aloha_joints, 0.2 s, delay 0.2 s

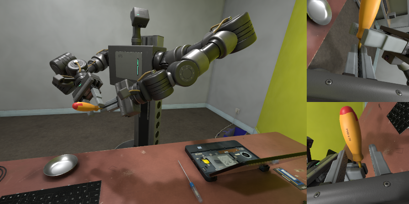R joints 66 -6 -52 85 -56 -32 -45, 562 230 216, 33 82 -47, 30 -56 -77, 41. L joints -52 123 27 115 7 22 -34, 530 236 206, 30 -83 -47, -33 -55 76, 4. Torso joints 568. Camera 835 606 389, -82 -48 -32, -52 85 5
[-0.899, 2.147, 0.469, 2.003, 0.117, 0.384, -0.602, 0.04, 1.151, -0.098, -0.906, 1.484, -0.979, -0.554, -0.792, 0.37, 0.568]

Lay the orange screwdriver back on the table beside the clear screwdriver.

[-0.898, 2.147, 0.469, 2.005, 0.117, 0.382, -0.602, 0.00, 1.155, -0.068, -0.886, 1.551, -1.030, -0.562, -0.733, 0.37, 0.568]
